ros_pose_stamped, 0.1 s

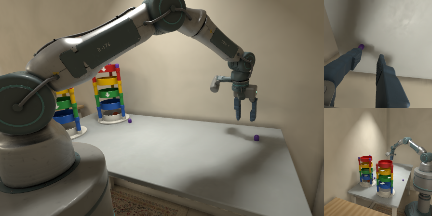R 650 -435 112, 18 -3 -98, 20 98 1, 42. Base. Camera -181 -462 397, 86 43 -28, 43 -90 -6
pose: {position: {x: 0.6499, y: -0.4353, z: 0.1123}, orientation: {x: 0.099, y: 0.991, z: -0.005, w: 0.093}}
gripper: {position: 0.0420}
base: {forward: 0.0000, left: 0.0000, turn_left: 0.000}

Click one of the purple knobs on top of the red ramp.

pose: {position: {x: 0.6595, y: -0.4766, z: 0.0842}, orientation: {x: 0.121, y: 0.988, z: -0.012, w: 0.099}}
base: {forward: -0.0001, left: -0.0001, turn_left: 0.000}
